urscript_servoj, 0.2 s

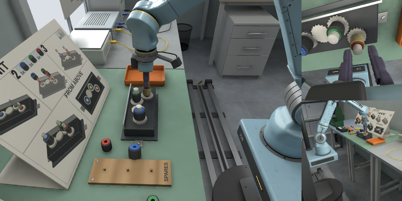R joints 10 23 1 102 -17 63 -26, 536 -76 105, 1 1 -100, 0 -100 -1, 27. Torso joints 385. Camera 499 474 491, 3 -77 -64, -100 -3 -1
servoj([0.1732, 0.4037, 0.0147, 1.7872, -0.2944, 1.1045, -0.4612])
rq_move(159)
set_torso([0.385])

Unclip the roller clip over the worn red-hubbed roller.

servoj([0.1796, 0.4120, 0.0149, 1.8020, -0.2828, 1.0722, -0.4586])
rq_move(176)
